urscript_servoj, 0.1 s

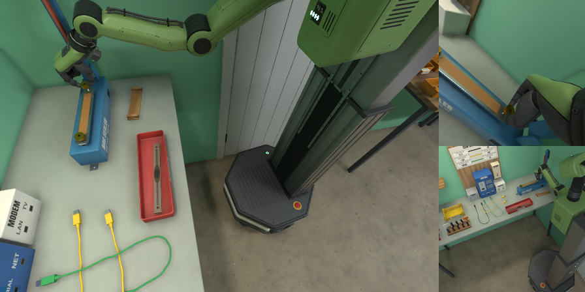R joints 47 11 63 -73 -3, 712 -287 939, -1 -16 -99, 100 -9 0, 10, tips 15 28 124, 15 62 125, 7 45 63, -10 43 56. Torso joints 728. Base. Camera 506 366 1419, -22 -50 -84, -94 35 4
servoj([0.8193, 0.1859, 1.0938, -1.2687, -0.0577])
rq_move(227)
set_thumb([0.015, 0.028, 0.124])
set_index([0.015, 0.062, 0.125])
set_middle([0.007, 0.045, 0.063])
set_ring([-0.010, 0.043, 0.056])
set_torso([0.728])
set_base([0.000, 0.000, 0.0000])

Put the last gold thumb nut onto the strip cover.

servoj([0.8156, 0.1858, 1.0909, -1.2618, -0.0569])
rq_move(255)
set_thumb([0.017, 0.042, 0.120])
set_index([0.017, 0.048, 0.121])
set_ring([-0.010, 0.044, 0.056])
set_base([0.000, 0.000, 0.0003])
